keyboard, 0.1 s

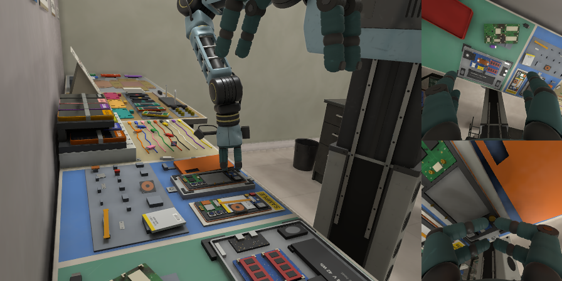R 84 334 737, 17 98 -1, 7 0 100, 8, tips 19 -12 109, 19 12 109, -19 10 109, -19 -11 108. L 73 6 321, 0 100 0, -70 0 71, 112, tips 19 66 131, 19 -66 131, -19 -66 131, -19 66 131. Base. Camera 356, 2 32 95, 100 -7 0

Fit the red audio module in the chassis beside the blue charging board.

R> a11 r5 q1 middle 0 2 0 ring 0 -1 1
